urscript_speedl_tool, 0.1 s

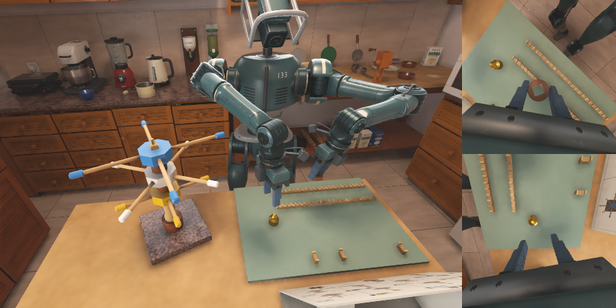R 106 503 514, 6 100 -2, 32 -4 -95, 48. L 272 512 623, -27 96 8, 80 17 58, 40. Base. Camera 655, -2 56 83, 100 3 0

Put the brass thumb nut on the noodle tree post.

speedl(in_tool([0.060, -0.031, 0.176, 0.09, -0.15, 0.09]), a=5) # right
rq_move(144) # right
speedl(in_tool([-0.020, 0.108, -0.052, -0.06, -0.03, 0.36]), a=5) # left
rq_move(185) # left
set_base([0.000, 0.000, 0.00])
